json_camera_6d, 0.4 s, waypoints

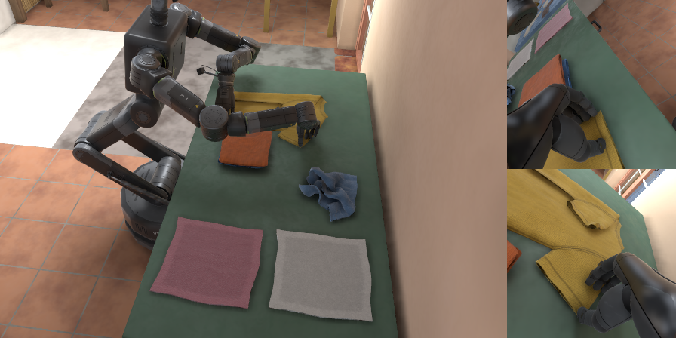R 186 -113 1684, -2 73 69, 30 -65 70, 36, tips 15 21 124, 21 72 126, 4 72 125, -12 73 122, -28 75 109. L -128 -193 1761, -1 73 68, 8 -68 73, 37, tips 15 -21 125, 21 -72 125, 4 -73 125, -13 -73 122, -28 -75 109. Base. Camera 1878, 2 -73 -68
{"right": {"position": [0.186, -0.113, 1.684], "rotation": [-0.955, -0.216, 0.202, 0.295, -0.653, 0.698], "gripper": 0.036, "thumb": [0.015, 0.021, 0.124], "index": [0.021, 0.072, 0.126], "middle": [0.004, 0.072, 0.125], "ring": [-0.012, 0.073, 0.122], "little": [-0.028, 0.075, 0.109]}, "left": {"position": [-0.128, -0.193, 1.761], "rotation": [-0.997, -0.061, 0.046, 0.075, -0.681, 0.729], "gripper": 0.037, "thumb": [0.015, -0.021, 0.125], "index": [0.021, -0.072, 0.125], "middle": [0.004, -0.073, 0.125], "ring": [-0.013, -0.073, 0.122], "little": [-0.028, -0.075, 0.109]}, "base": [0.000, 0.000, 0.000]}

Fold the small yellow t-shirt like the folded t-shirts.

{"right": {"position": [0.187, -0.112, 1.690], "rotation": [-0.955, -0.219, 0.198, 0.294, -0.649, 0.701], "gripper": 0.024, "thumb": [0.015, 0.026, 0.124], "index": [0.021, 0.064, 0.126], "middle": [0.004, 0.066, 0.125], "ring": [-0.012, 0.067, 0.122], "little": [-0.028, 0.069, 0.109]}, "left": {"position": [-0.127, -0.194, 1.766], "rotation": [-0.997, -0.063, 0.045, 0.076, -0.679, 0.730], "gripper": 0.023, "thumb": [0.015, -0.028, 0.124], "index": [0.021, -0.066, 0.125], "middle": [0.004, -0.066, 0.125], "ring": [-0.013, -0.066, 0.122], "little": [-0.028, -0.069, 0.109]}, "base": [0.000, 0.000, 0.000]}
